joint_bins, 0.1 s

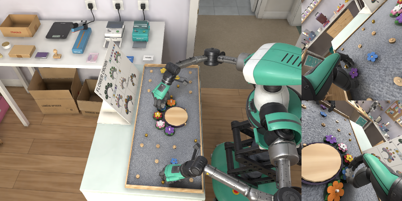R joints 82 35 -59 92 75 -72 -3, 594 -58 42, 1 0 -100, 62 79 1, 23, tips 15 27 125, 24 67 126, 6 64 125, -10 43 56, -22 42 51. L joints 115 88 -101 115 78 -57 22, 515 361 27, 0 0 -100, -99 14 0, 51, tips 14 -13 124, 24 -80 125, 6 -80 126, -10 -40 66, -21 -39 59. Torso joints 176. Base. Camera 515 883 1190, 10 -64 -76, -99 -9 -5

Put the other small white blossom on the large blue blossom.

128 128 128 128 128 128 128 23 128 126 128 128 128 128 128 129 128 128 128 128 128 128 128 128 128 128 128 128 128 128 136 128 128 128 128 128 128 128 128 128 128 128 128 128 128 128 128 128 128 128
